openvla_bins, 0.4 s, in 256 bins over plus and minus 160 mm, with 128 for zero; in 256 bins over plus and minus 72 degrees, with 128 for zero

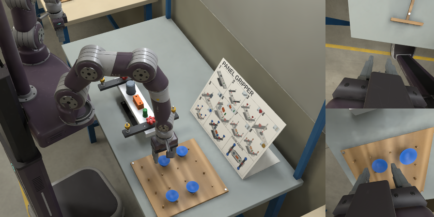R 6 192 1688, -1 66 75, 92 -29 26, 64. L -493 -347 2030, 0 67 75, 39 69 -61, 37. Base. Camera 1448, 0 -67 -74

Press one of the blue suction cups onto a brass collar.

127 130 130 128 128 128 172 128 128 128 128 128 128 100 128 128 128
